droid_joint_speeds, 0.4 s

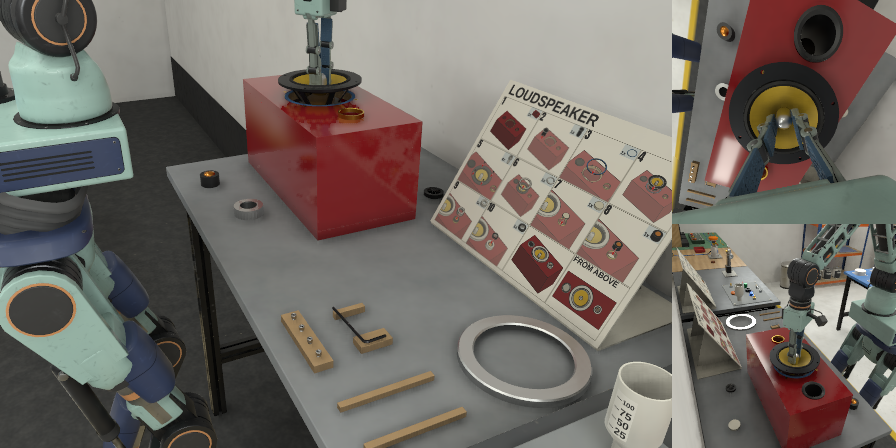R joints -15 29 1 99 -1 52 69, 512 138 241, 0 0 -100, 79 61 0, 26. Torso joints 396. Base. Camera 16 -979 549, 38 80 -47, 90 -43 0

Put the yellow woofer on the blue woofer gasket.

[0.02, 0.07, 0.00, 0.05, 0.01, -0.10, -0.02, 1.00, 0.000, 0.000, 0.000, 0.000]
